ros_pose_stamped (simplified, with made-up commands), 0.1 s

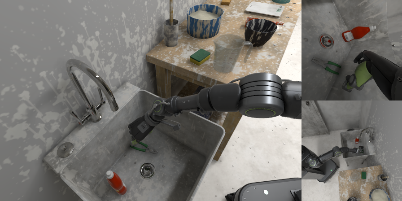R 639 -366 116, 20 -40 -89, 80 59 -9, 33, tips 18 17 99, 19 84 98, 6 50 70, -12 46 64, -26 44 58. Camera 565 20 798, 1 -65 -76, -99 9 -9
pose: {position: {x: 0.6390, y: -0.3662, z: 0.1162}, orientation: {x: 0.432, y: 0.872, z: -0.140, w: 0.182}}
gripper: {position: 0.0333}
thumb: {thumb_x: 0.0183, thumb_y: 0.0172, thumb_z: 0.0991}
index: {index_x: 0.0191, index_y: 0.0835, index_z: 0.0979}
middle: {middle_x: 0.0060, middle_y: 0.0498, middle_z: 0.0704}
ring: {ring_x: -0.0117, ring_y: 0.0462, ring_z: 0.0638}
little: {little_x: -0.0260, little_y: 0.0439, little_z: 0.0578}

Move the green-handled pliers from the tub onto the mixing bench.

pose: {position: {x: 0.6387, y: -0.3665, z: 0.0946}, orientation: {x: 0.431, y: 0.872, z: -0.140, w: 0.183}}
gripper: {position: 0.0335}
thumb: {thumb_x: 0.0182, thumb_y: 0.0174, thumb_z: 0.0983}
index: {index_x: 0.0188, index_y: 0.0831, index_z: 0.0975}
middle: {middle_x: 0.0061, middle_y: 0.0498, middle_z: 0.0705}
ring: {ring_x: -0.0117, ring_y: 0.0463, ring_z: 0.0639}
little: {little_x: -0.0261, little_y: 0.0440, little_z: 0.0576}
